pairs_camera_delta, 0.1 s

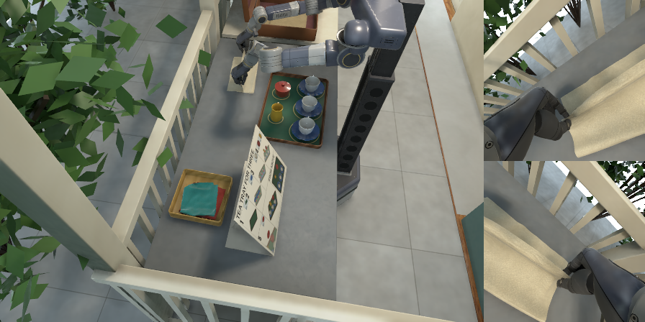R 19 -624 1924, 17 57 80, -98 5 18, 0, tips 16 41 126, 18 53 126, 6 45 63, -10 43 56, -22 41 51. L -3 -414 1778, 17 58 80, 99 -6 -16, 0, tips 15 -40 123, 17 -55 124, 7 -45 63, -10 -43 56, -22 -42 51. Base. Camera 1270, 0 -57 -82

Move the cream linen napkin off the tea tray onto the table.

R: position x=-16 y=+5 z=+11 rotation rx=-0.1 ry=+0.9 rz=-0.6 thumb thumb_x=+1 thumb_y=+15 thumb_z=-5 index index_x=+1 index_y=-15 index_z=-5 middle middle_x=+0 middle_y=+0 middle_z=+0 ring ring_x=+0 ring_y=+0 ring_z=+0 little little_x=+0 little_y=+0 little_z=+0 | L: position x=-16 y=+5 z=+11 rotation rx=-0.1 ry=+0.9 rz=-0.6 thumb thumb_x=+1 thumb_y=-6 thumb_z=-2 index index_x=+1 index_y=+6 index_z=-2 middle middle_x=+0 middle_y=+0 middle_z=+0 ring ring_x=+0 ring_y=+0 ring_z=+1 little little_x=+0 little_y=+0 little_z=+0 | base forward=+0 left=+0 turn_left=+0.0
